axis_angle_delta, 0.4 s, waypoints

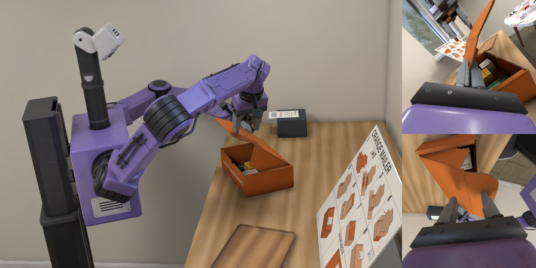R 477 -114 203, -3 42 -91, -100 -8 0, 54. L 514 24 129, -14 -99 8, -65 3 -76, 8. Base. Camera 85 -1480 742, 17 92 -36, 97 -22 -10

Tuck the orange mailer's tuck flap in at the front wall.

right position: -0.6 0.0 -3.6; rotation: 0.25 -0.97 -0.06 0.8
left position: 0.0 -0.1 -0.1; rotation: -0.28 -0.87 0.41 0.8; gripper: 0.5
base: 0.0 0.0 0.0
